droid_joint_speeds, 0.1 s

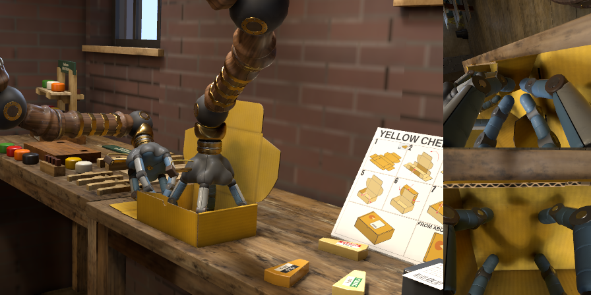R joints 23 70 -121 84 71 -58 27, 621 -48 20, 0 1 -100, 71 70 1, 100, tips 0 -62 178, 58 0 178, 0 58 178, -60 -1 177. L joints 21 17 -16 70 56 -106 -62, 586 117 53, -24 -77 -58, -55 61 -58, 22, tips 0 19 179, 18 1 179, -2 -23 179, -20 0 179. Torso joints 543. Base. Camera -274 -1224 452, 61 77 -16, 79 -62 4

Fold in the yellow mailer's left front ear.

[0.00, 0.00, 0.00, 0.00, 0.00, 0.00, 0.00, 0.48, 0.000, 0.000, 0.000, 0.000, 0.000, 0.000, 0.000, 0.000, 0.000, 0.000, 0.000, 0.000, -0.20, 0.21, -0.20, -0.23, -0.04, -0.19, -0.25, 0.90, 0.000, 0.000, 0.000, 0.013, -0.005, -0.002, 0.000, 0.000, 0.000, 0.000, 0.000, 0.000, 0.000, 0.000, 0.000, 0.00]
